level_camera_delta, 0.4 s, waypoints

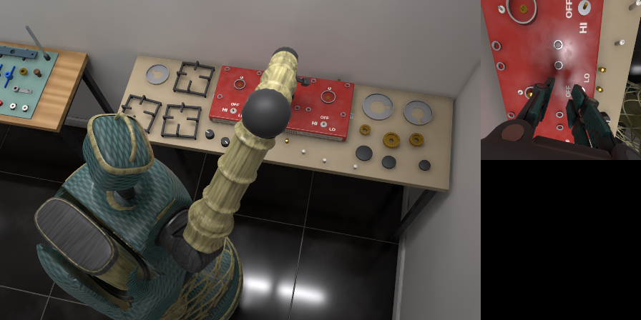R 45 1542 929, 1 100 0, -50 0 -87, 33. Base. Camera 2482, -7 91 41, 100 8 0

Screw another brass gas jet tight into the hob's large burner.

R502505444499402501504 B500500500
